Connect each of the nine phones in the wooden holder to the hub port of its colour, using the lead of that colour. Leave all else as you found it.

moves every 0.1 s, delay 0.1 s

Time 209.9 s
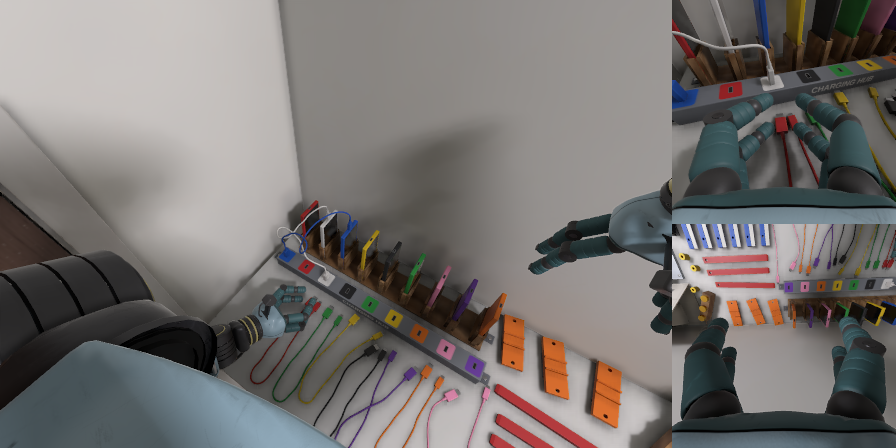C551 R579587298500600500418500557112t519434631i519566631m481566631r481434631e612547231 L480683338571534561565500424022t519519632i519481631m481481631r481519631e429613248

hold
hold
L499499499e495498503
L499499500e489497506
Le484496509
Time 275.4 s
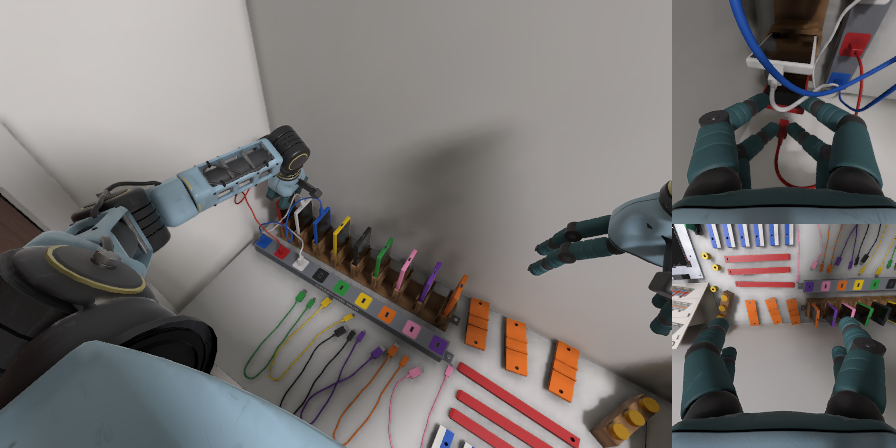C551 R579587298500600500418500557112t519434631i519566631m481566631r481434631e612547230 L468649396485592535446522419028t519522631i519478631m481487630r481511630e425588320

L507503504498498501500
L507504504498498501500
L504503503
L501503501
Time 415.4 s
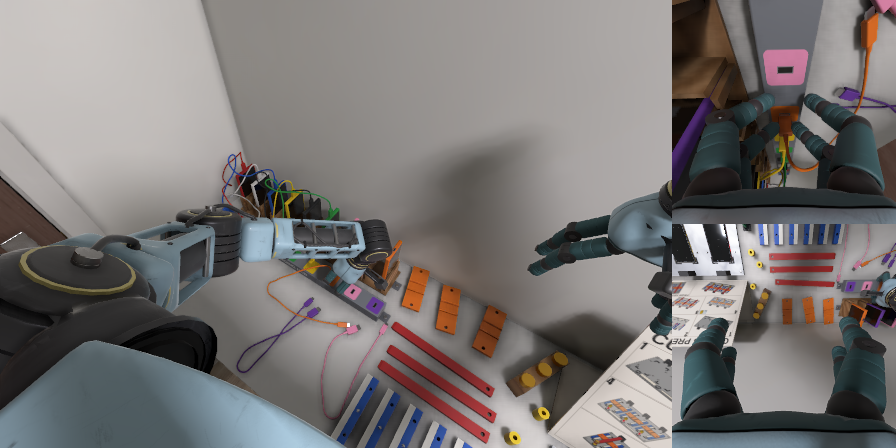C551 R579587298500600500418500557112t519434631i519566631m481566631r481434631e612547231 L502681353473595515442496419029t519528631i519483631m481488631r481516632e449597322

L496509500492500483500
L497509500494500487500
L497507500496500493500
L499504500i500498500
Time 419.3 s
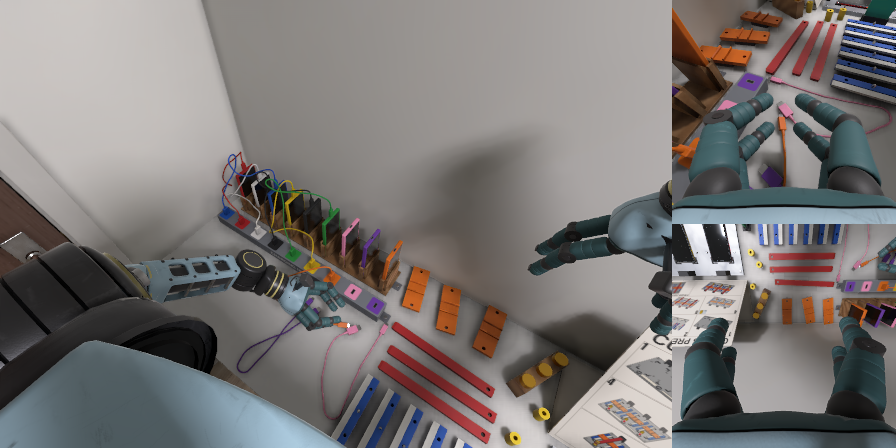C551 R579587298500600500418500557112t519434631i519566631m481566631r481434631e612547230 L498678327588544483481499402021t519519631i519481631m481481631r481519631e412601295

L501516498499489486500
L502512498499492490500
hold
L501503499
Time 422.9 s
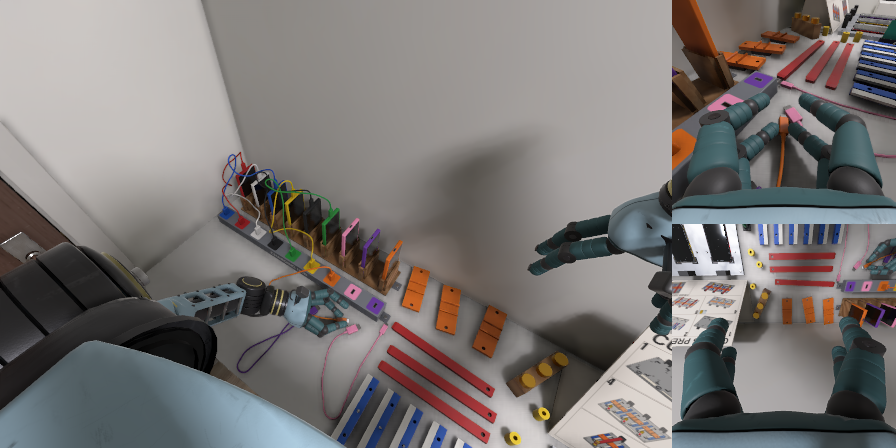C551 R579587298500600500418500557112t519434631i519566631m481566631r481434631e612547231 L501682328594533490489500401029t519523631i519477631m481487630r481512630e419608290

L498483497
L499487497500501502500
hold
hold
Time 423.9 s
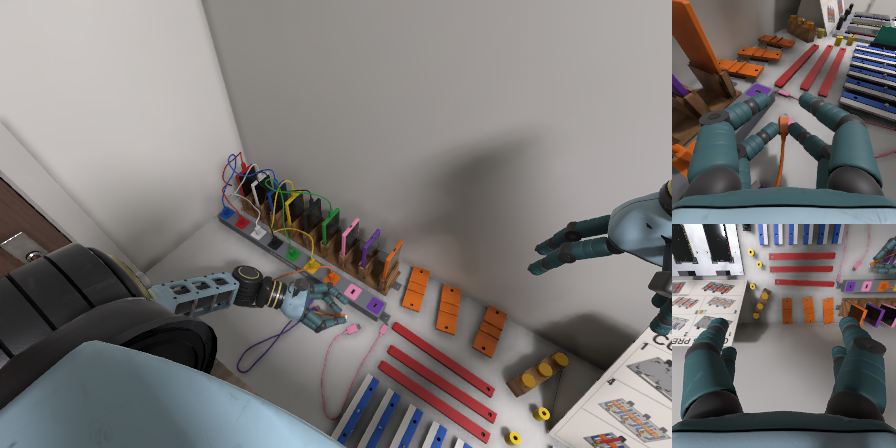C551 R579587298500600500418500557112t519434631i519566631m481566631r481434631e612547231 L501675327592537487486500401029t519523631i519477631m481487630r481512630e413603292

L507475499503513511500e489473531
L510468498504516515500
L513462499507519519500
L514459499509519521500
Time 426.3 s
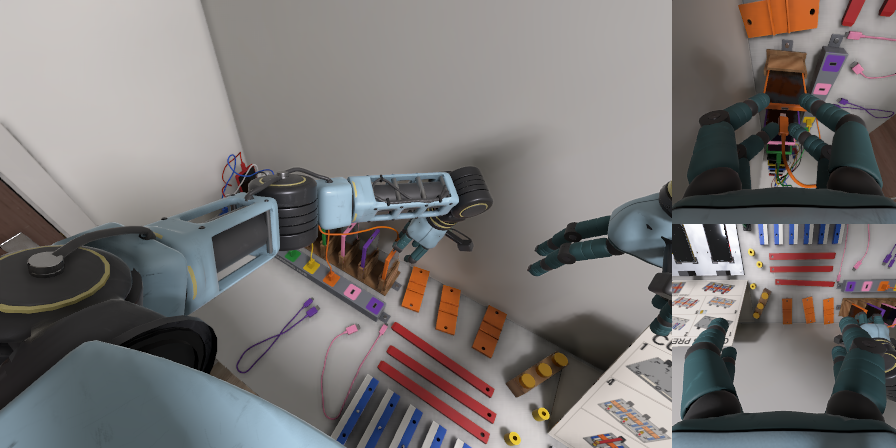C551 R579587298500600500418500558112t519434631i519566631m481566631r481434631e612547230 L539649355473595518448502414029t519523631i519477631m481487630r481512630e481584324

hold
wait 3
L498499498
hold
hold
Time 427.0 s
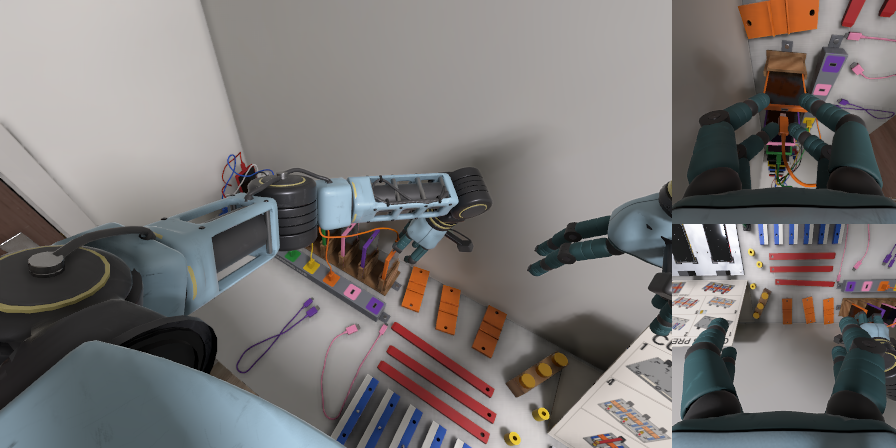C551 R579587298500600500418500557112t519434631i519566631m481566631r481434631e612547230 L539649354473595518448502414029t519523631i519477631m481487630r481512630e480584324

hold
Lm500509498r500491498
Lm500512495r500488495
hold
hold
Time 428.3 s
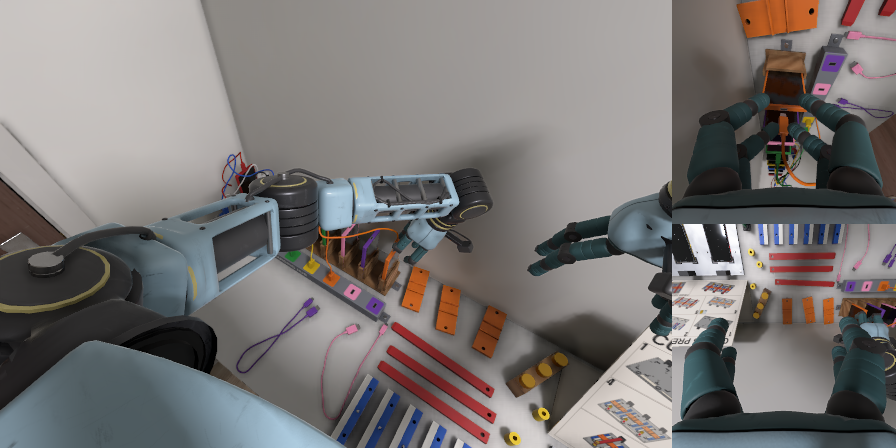C551 R579587298500600500418500557112t519434631i519566631m481566631r481434631e612547230 L539649354470593519449501414029t519523631i519477631m481488630r481512630e483584322

L502503497504497508500
L500503498
L498503499
L497502500
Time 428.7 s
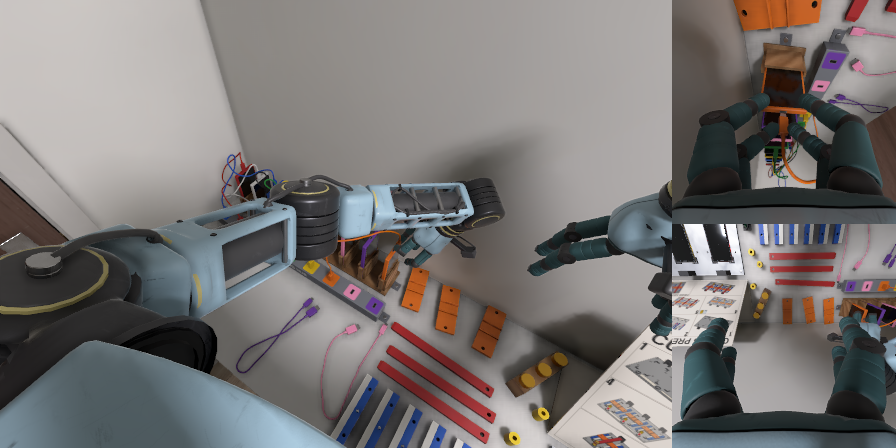C551 R579587298500600500418500557112t519434631i519566631m481566631r481434631e611547230 L539651354463590521452500413029t519523631i519477631m481488630r481512630e488583320

hold
hold
hold
hold
L497500500
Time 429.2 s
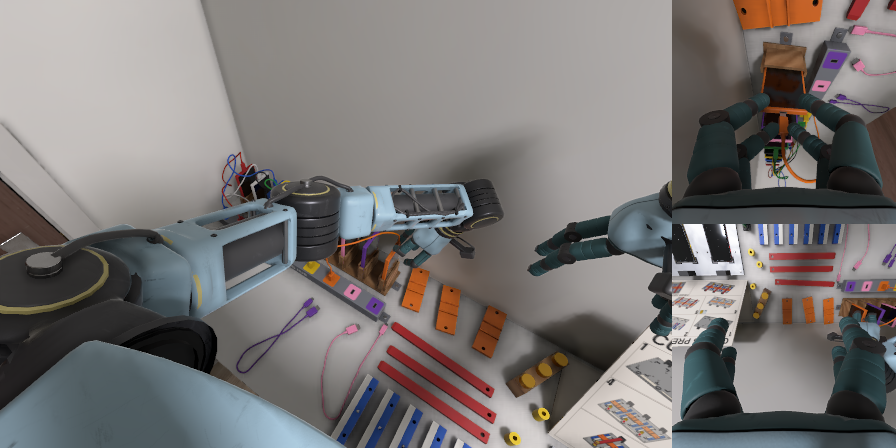C551 R579587298500600500418500557112t519434631i519566631m481566631r481434631e612547230 L539651354463590521451501413029t519523631i519477631m481488630r481512630e488583319

L496501500
L496502501
L496502501
L497502500
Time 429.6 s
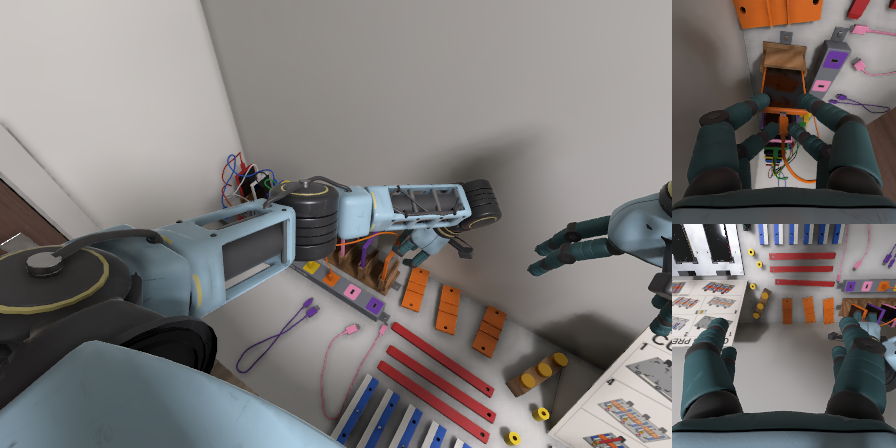C551 R579587298500600500418500557112t519434631i519566631m481566631r481434631e612547230 L539652355463590521451501413029t519523631i519477631m481488630r481512630e488584320

L497503500
hold
L498503500
hold
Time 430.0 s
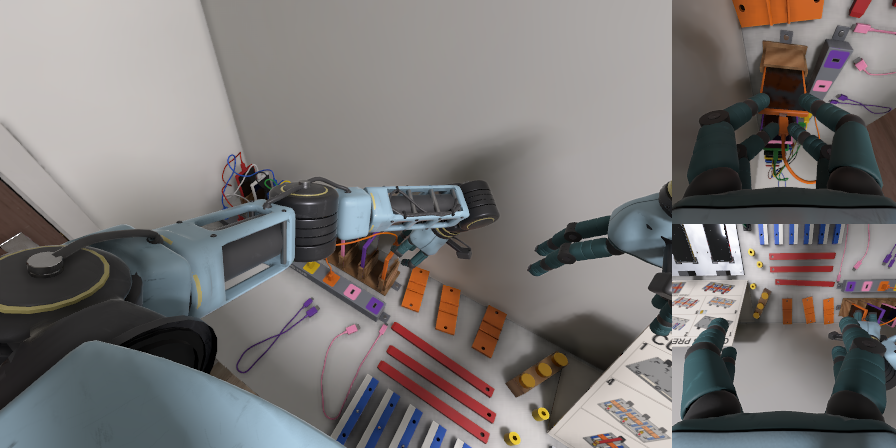C551 R579587298500600500418500557112t519434631i519566631m481566631r481434631e612547230 L538652355463590521451501413029t519523631i519477631m481488630r481512630e488584320

hold
L498501499
hold
hold
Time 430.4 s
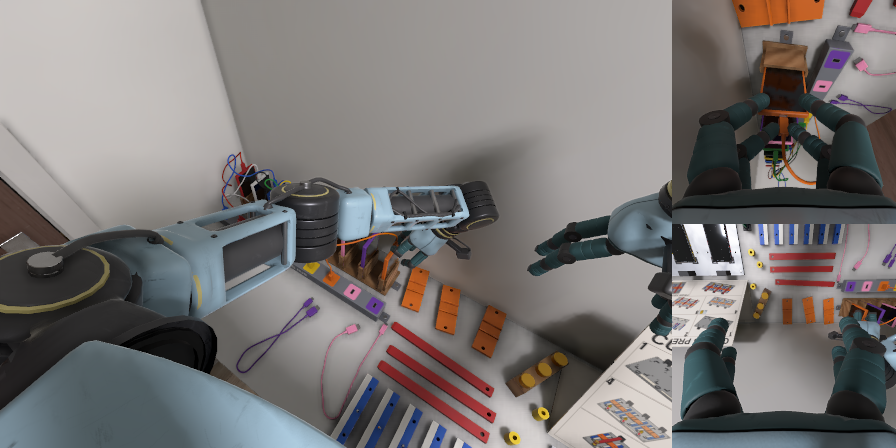C551 R579587298500600500418500557112t519434631i519566631m481566631r481434631e612547231 L538653355463590521451501413029t519523631i519477631m481488630r481512630e488584320

hold
hold
hold
hold
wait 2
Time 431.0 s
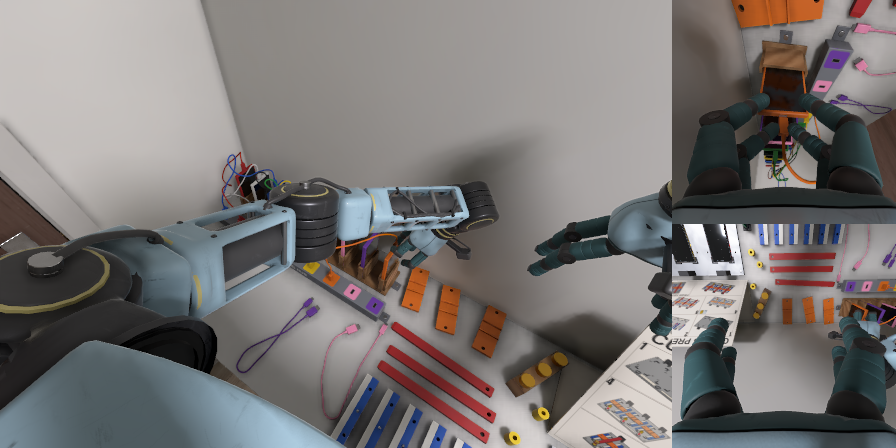C551 R579587298500600500418500557112t519434631i519566631m481566631r481434631e612547230 L538653355463590521451501413029t519523631i519477631m481488630r481512630e488584320

hold
hold
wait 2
L498501500
L498504500
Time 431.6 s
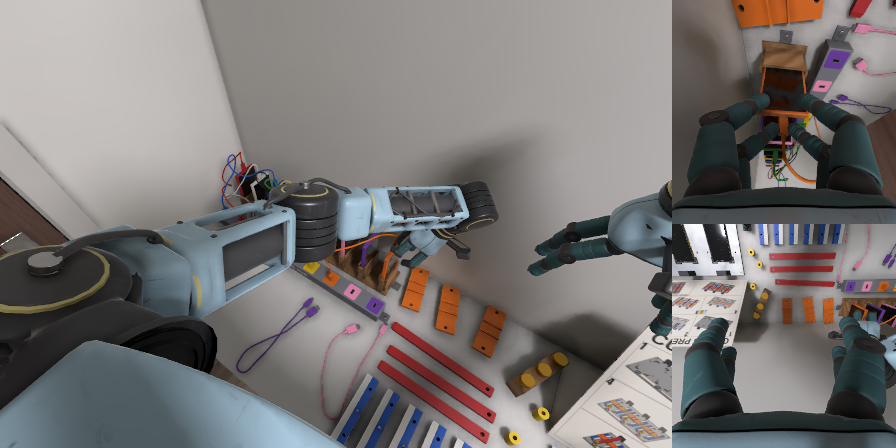C551 R579587298500600500418500557112t519434631i519566631m481566631r481434631e612547230 L538653355463590521451501413029t519523631i519477631m481488630r481512630e488584320

L497507500
L497510500499500500500
L496510500
L497508501
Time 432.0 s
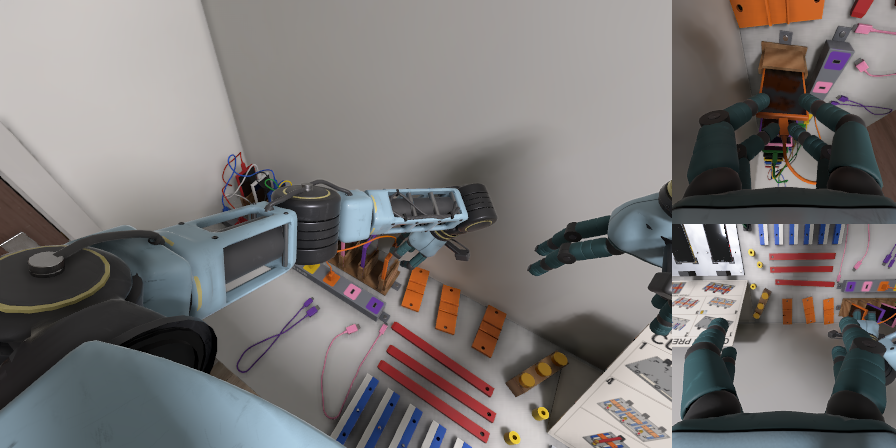C551 R579587298500600500418500557112t519434631i519566631m481566631r481434631e612547231 L538655355462590521452500413029t519523631i519477631m481488630r481511629e489584319

L497505500
L498501499
L499497499
L499497499
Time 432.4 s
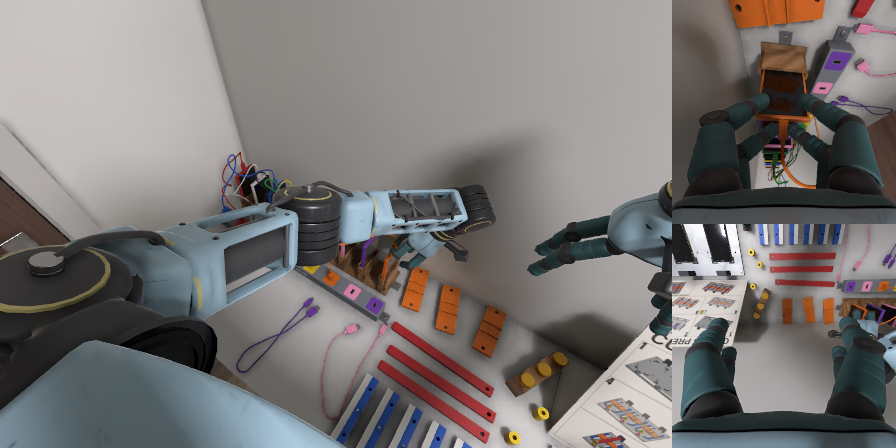C551 R579587298500600500418500557112t519434631i519566631m481566631r481434631e612547231 L538655355462590521451500413029t519523631i519477631m481488630r481511629e489584319

hold
hold
hold
hold
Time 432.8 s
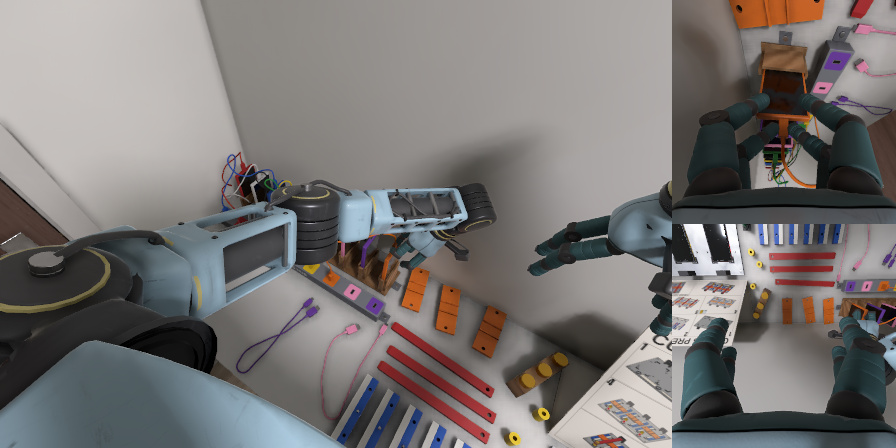C551 R579587298500600500418500557112t519434631i519566631m481566631r481434631e612547230 L538654355463590521451500413029t519523631i519477631m481488630r481511630e488584319

hold
Lm500493500r500506499
Lm500495499r500505499
Lm500495499r500505499
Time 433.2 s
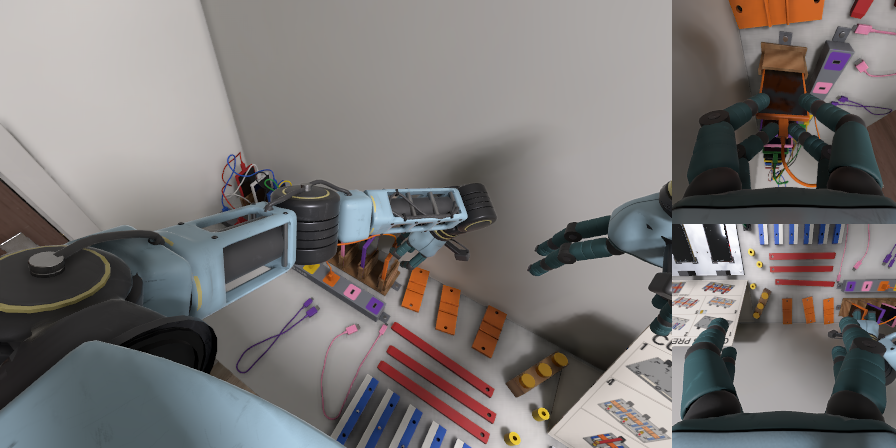C551 R579587298500600500418500557112t519434631i519566631m481566631r481434631e612547230 L538654355463590521451500413029t519523631i519477631m481484630r481514629e488584319

Lm500493500r500507500
Lm500496501r500505501
Lm500498502r500503502
L499499499
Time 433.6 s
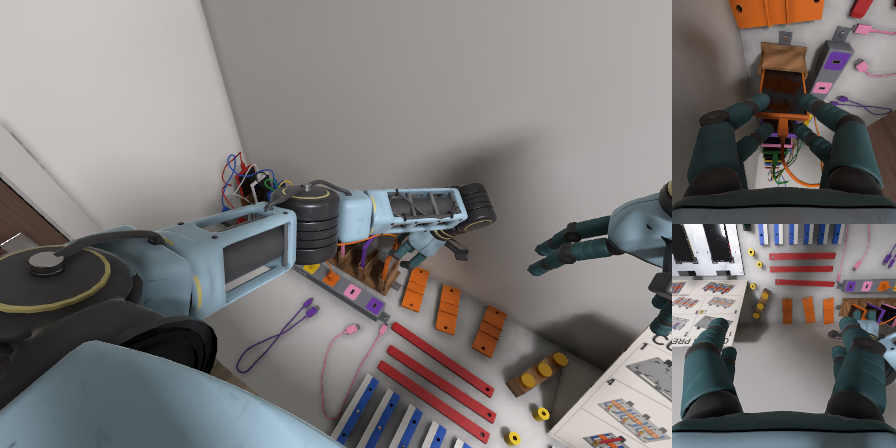C551 R579587298500600500418500557112t519434631i519566631m481566631r481434631e612547230 L538654355463590521451500413029t519523631i519477631m481480631r481520630e488584319

hold
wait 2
L500489498t500497499i500504499m500503499r500498499
L502478497500500498500t500492498i500512497m500511497r500490497
L504464496498500494500t500497499i500505499m500504499r500496499e485488516
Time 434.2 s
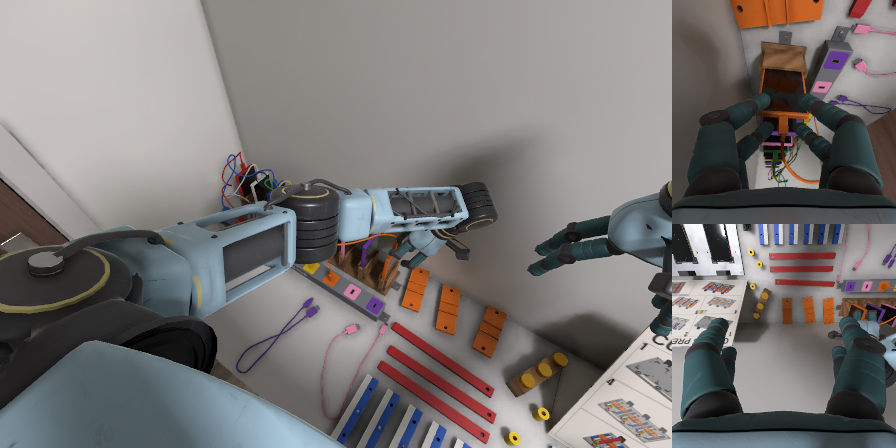C551 R579587298500600500418500557112t519434631i519566631m481566631r481434631e612547230 L539651355463591521451500413023t519520631i519481630m481483630r481518630e487584320

L503456494496500488500t500492497i500512496m500512496r500488496
L499454490494501480500t500502501i500496502m500495502r500505502
L492458485492501474500i500496502m500494502
L483469477489499470500t500504502
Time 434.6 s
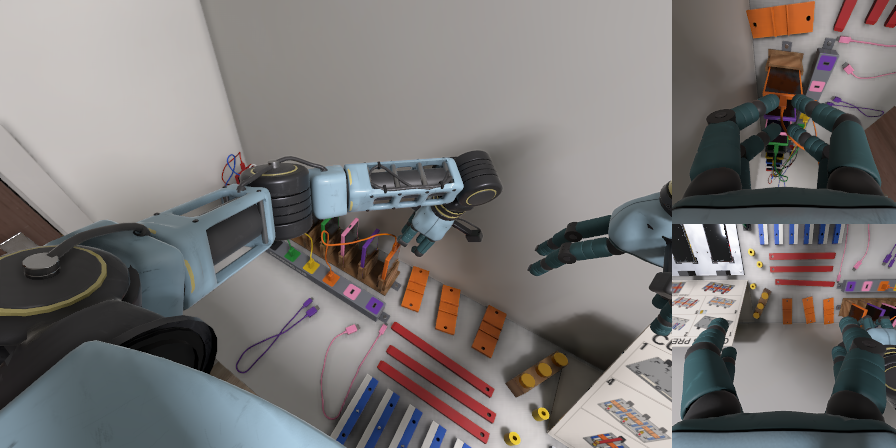C551 R579587298500600500418500557112t519434631i519566631m481566631r481434631e611547230 L539636351484597515451505413017t519518630i519484630m481485630r481515630e473581328

L475480469487497469500r500504501
L468491460485495470500
L464500454484493471500i500499500
L462510454484490472500e412505478
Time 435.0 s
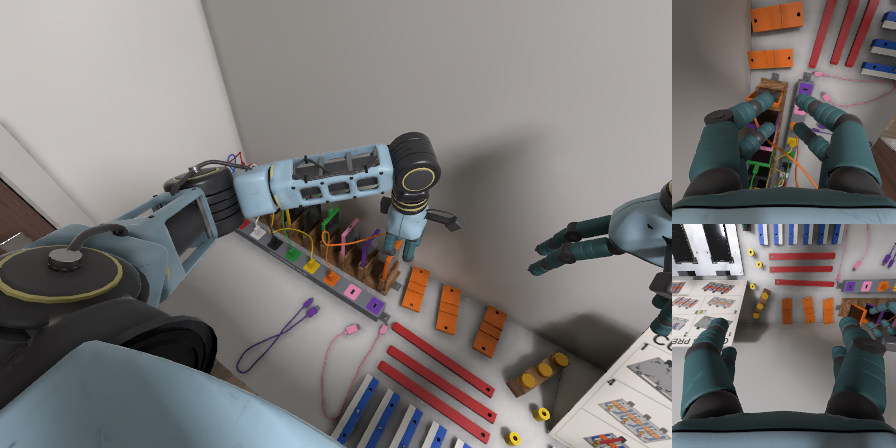C551 R579587298500600500418500557112t519434631i519566631m481566631r481434631e612547230 L531632338520598500458508410021t519519631i519482631m481481631r481519631e444587328

L462519458485487472500e414494472
L464529465487484473500
L466537472489481474500
L468545480491479475500
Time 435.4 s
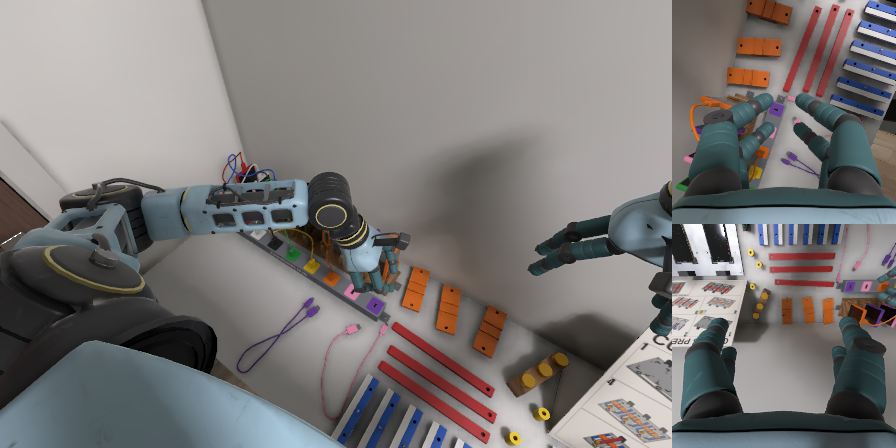C551 R579587298500600500418500557112t519434631i519566631m481566631r481434631e612547230 L519641326552585492478504403022t519519631i519481631m481481631r481519631e416584317

L470551485493477476500
L472556489495475476500
L474558490497475476500
L476558491500475477500
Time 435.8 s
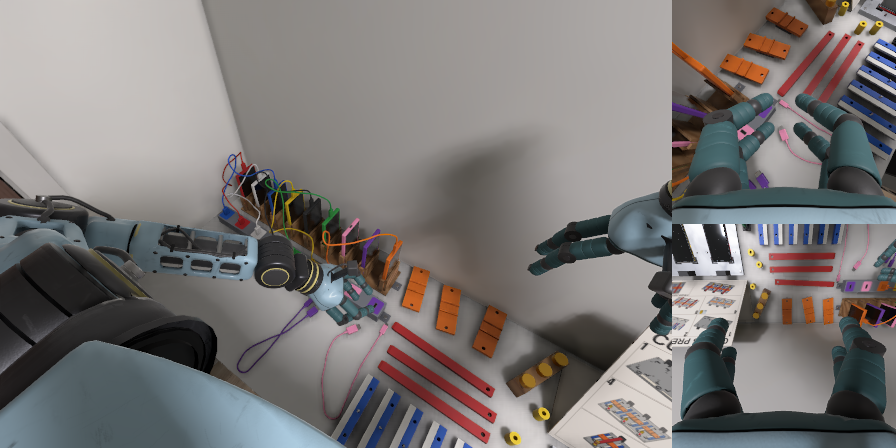C551 R579587298500600500418500557112t519434631i519566631m481566631r481434631e612547230 L511659323575566505508499400022t519519631i519481631m481481631r481519631e405583307

L478557492503476478500
L483552494505478480500
L489544495507481483500
L496533497507486488500
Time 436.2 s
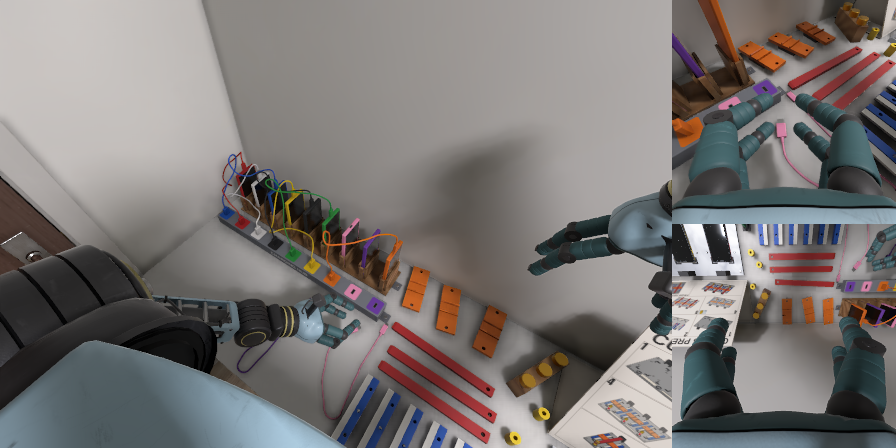C551 R579587298500600500418500558112t519434631i519566631m481566631r481434631e613547231 L505676322585544529533498406022t519519631i519481631m481481631r481519631e407599287

L499524498505490492500
L500513498503494495500
L500506498
hold
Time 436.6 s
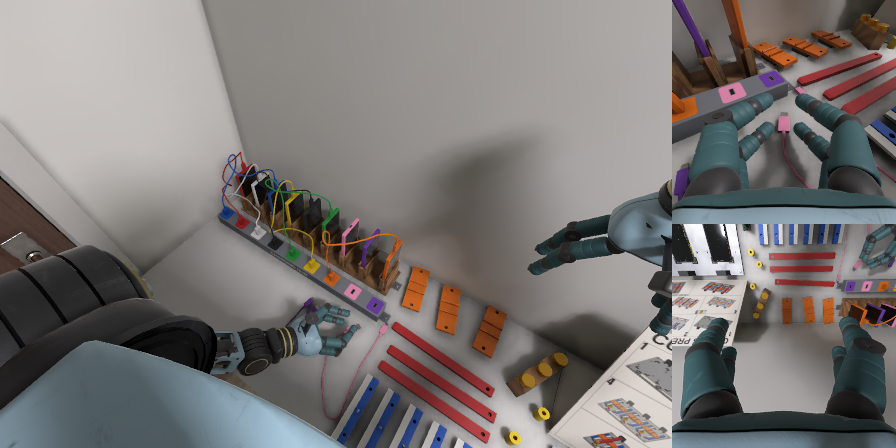C551 R579587298500600500418500557112t519434631i519566631m481566631r481434631e612547231 L505682322585536538541499409022t519519631i519481631m481481631r481519631e411605281

L499500499
hold
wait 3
L501499500
hold
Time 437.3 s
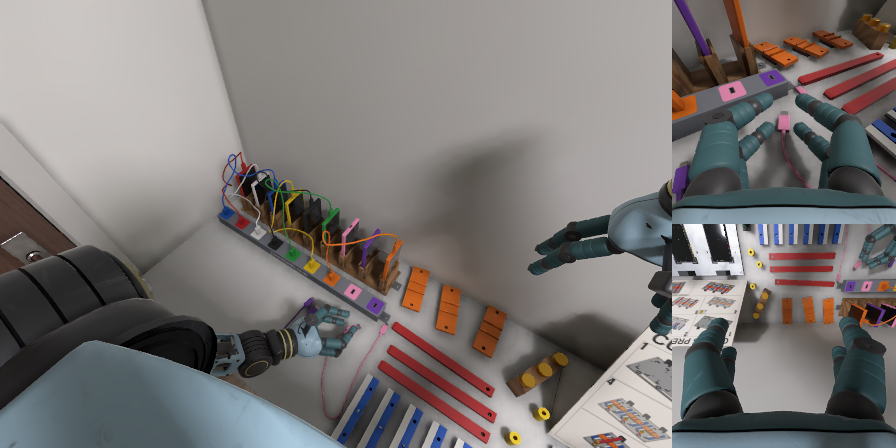C551 R579587298500600500418500557112t519434631i519566631m481566631r481434631e612547231 L505683322585536539542500409022t519519631i519481631m481481631r481519631e411605281

hold
hold
L502500500i500501500m500501500
L504502501t500496499i500506498m500506498r500494499
L507504502500501501500t500499500i500501500m500501500r500500501
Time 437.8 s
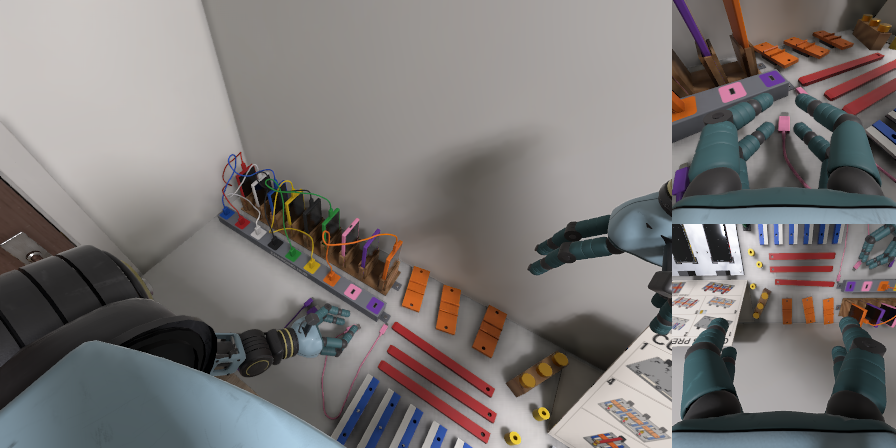C551 R579587298500600500418500557112t519434631i519566631m481566631r481434631e612547231 L506683322585536539541500409022t519519631i519481631m481481631r481519631e412606281

L507507502r500499500
L505509502
L502510500r500501500
L500508500
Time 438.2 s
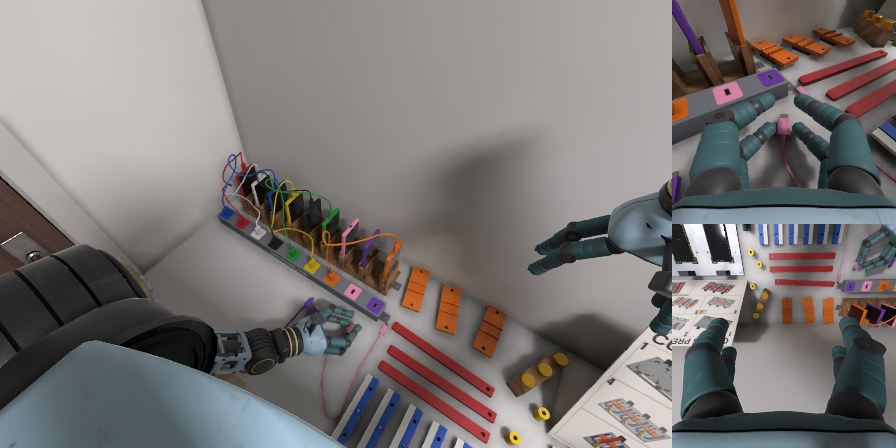C551 R579587298500600500418500557112t519434631i519566631m481566631r481434631e612547231 L508685323585536538541500409019t519518631i519483631m481483631r481518631e415608283

L500506499
hold
hold
Lm500499500
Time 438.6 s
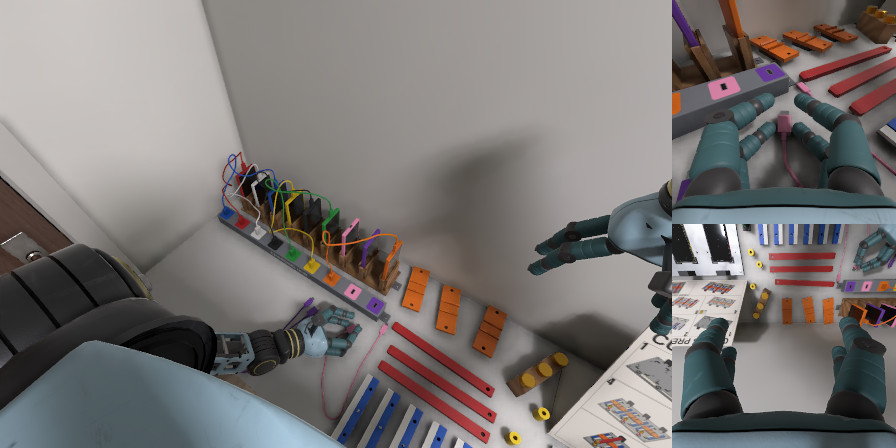C551 R579587298500600500418500557112t519434631i519566631m481566631r481434631e612547231 L508687323585536538541500409019t519518631i519482631m481482631r481518631e416608283

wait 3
L499500499
hold
Lm500499500
hold
hold
Lt500510500m500511497r500489497
Lm500513496r500487496
Lm500511496r500489496
Lr499492497
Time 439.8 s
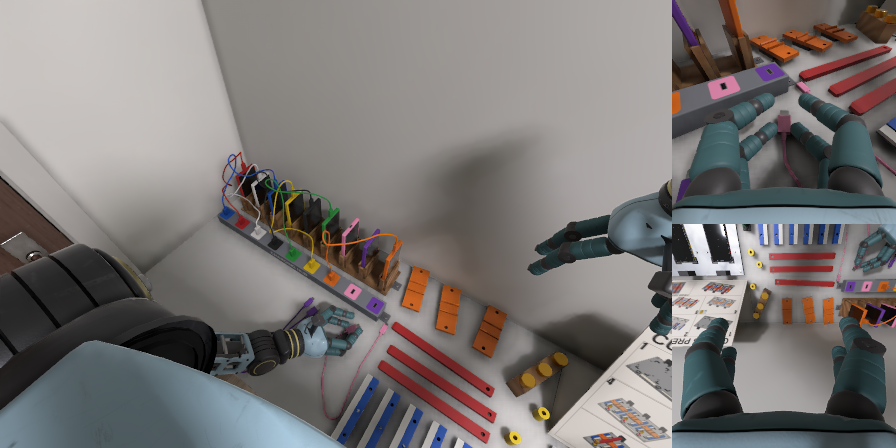C551 R579587298500600500418500557112t519434631i519566631m481566631r481434631e612547231 L508687323585536538541500409028t519526631i519482631m481486630r481515630e416608283

Lr499492497
Lr498492497
Lr498492497
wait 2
L495494494499501503500
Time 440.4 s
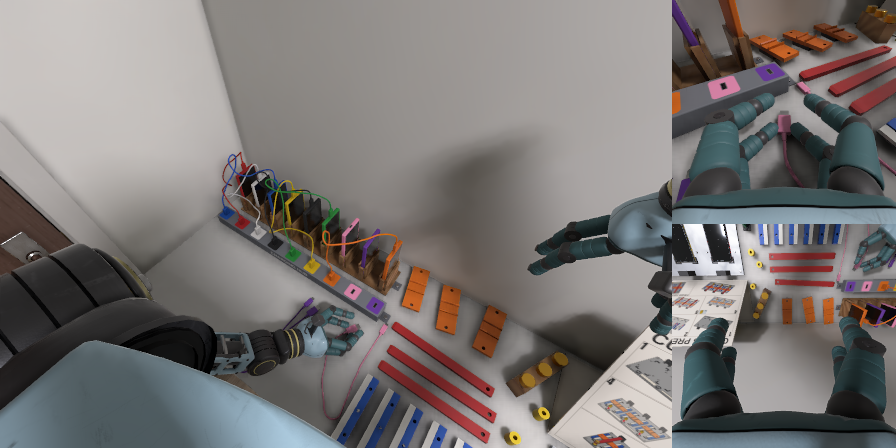C551 R579587298500600500418500557112t519434631i519566631m481566631r481434631e612547231 L508687323585536538541500409029t519528631i519482631m481486630r481515630e416608283

L489489488497501507500
L482484480494503513500
L479483476492506520500
L481484479491512524500
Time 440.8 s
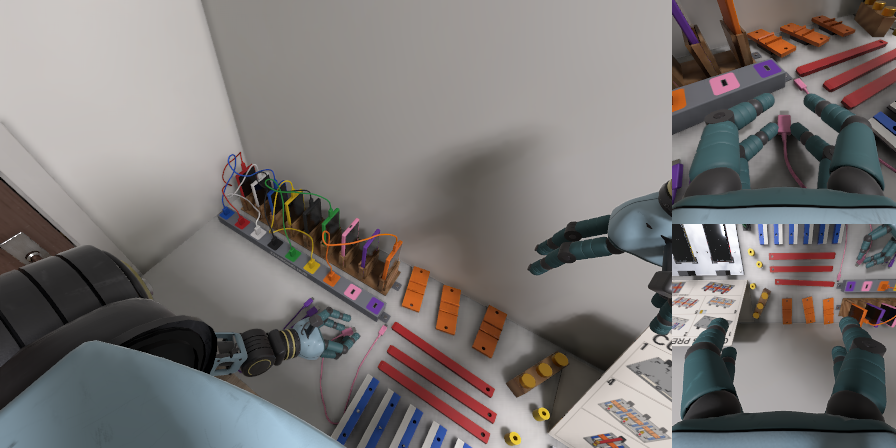C551 R579587298500600500418500557112t519434631i519566631m481566631r481434631e612547231 L503684319581548534539500408029t519528631i519482631m481486630r481515630e407602279

L487485487491516527500
L494488496492519527500
L498490503494520527500
L501491508496522527500
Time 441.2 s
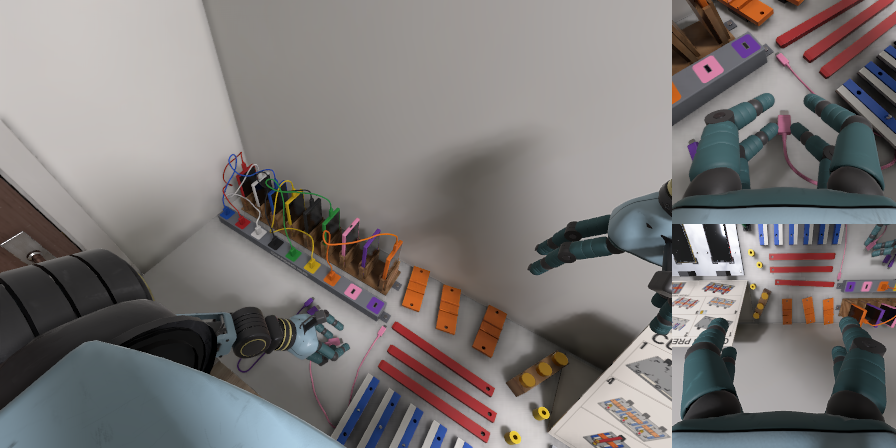C551 R579587298500600500418500558112t519434631i519566631m481566631r481434631e612547231 L499680314566574513520500402029t519528631i519482631m481486630r481515630e404596287

L503491510497522527500
L506491513499522527500
L509492515501521528500
L512493518503521529500
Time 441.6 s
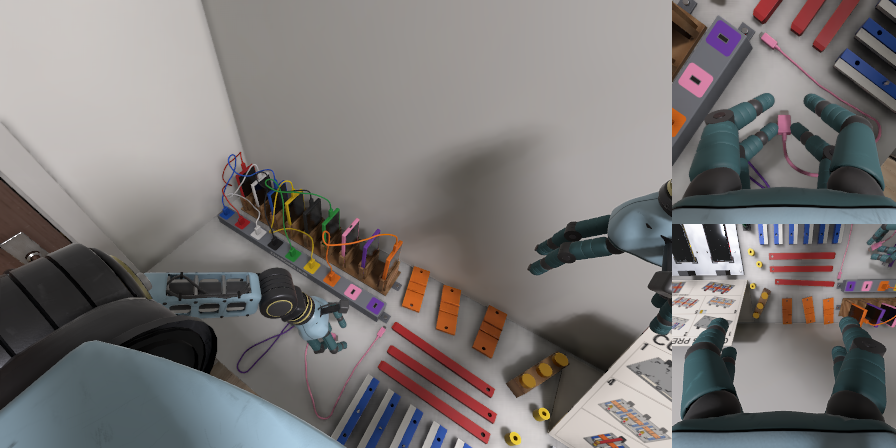C551 R579587298500600500418500557112t519434631i519566631m481566631r481434631e612547230 L499678317539592497494499400029t519528631i519482631m481486630r481515630e412598299

L516493521504520529500
L519493525506519529500
L521493527508518529500
L523494529511518529500
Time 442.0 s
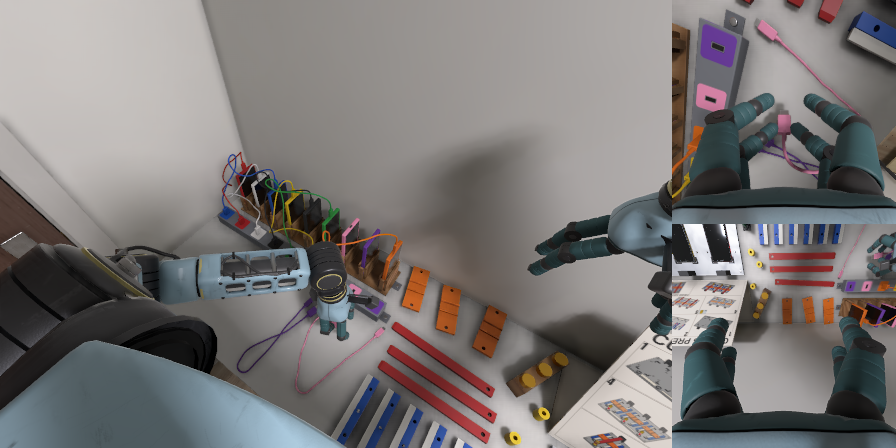C551 R579587298500600500418500557112t519434631i519566631m481566631r481434631e612547230 L504676325504600497470498405029t519528631i519482631m481486630r481515630e432605308

L524496531512517528500
L524499531512515524500
L523501530511512519500
L519503526508509513500
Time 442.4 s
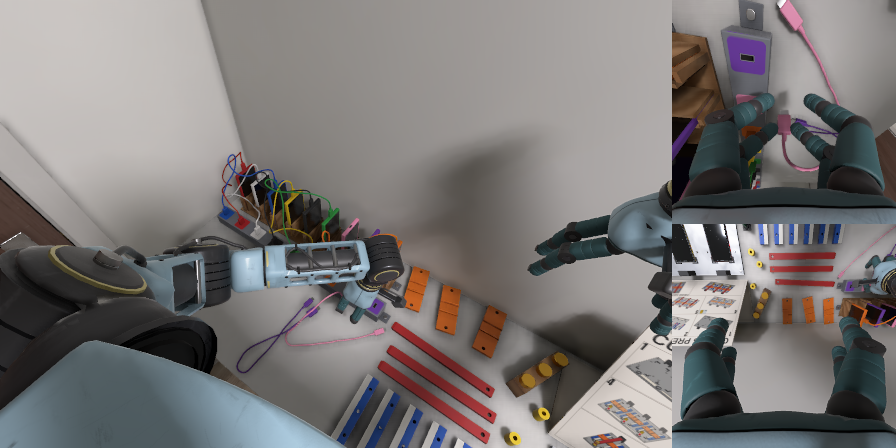C551 R579587298500600500418500557112t519434631i519566631m481566631r481434631e612547230 L510676335473596511452497412029t519528631i519482631m481486630r481515630e454606313

L514504520506506507500
L508503512503503503500
hold
hold
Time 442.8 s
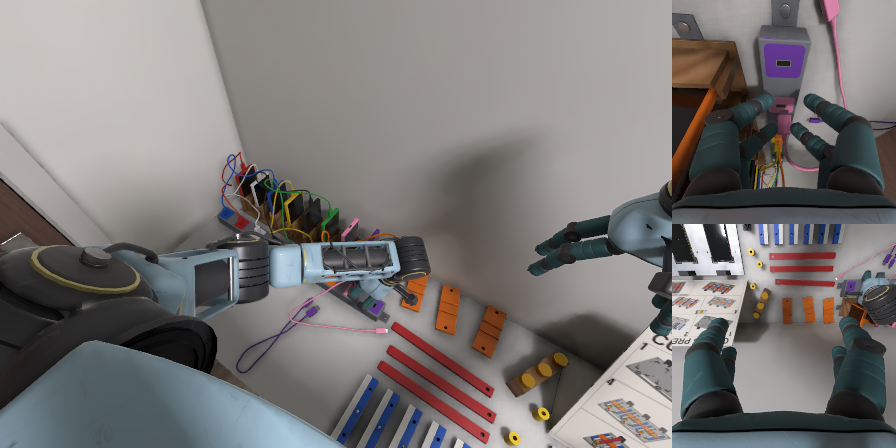C551 R579587298500600500418500557112t519434631i519566631m481566631r481434631e612547230 L515677342465592519447497415029t519528631i519482631m481486630r481515630e463604313

hold
hold
Lm500508499r500492499
Lm500512495r500488495
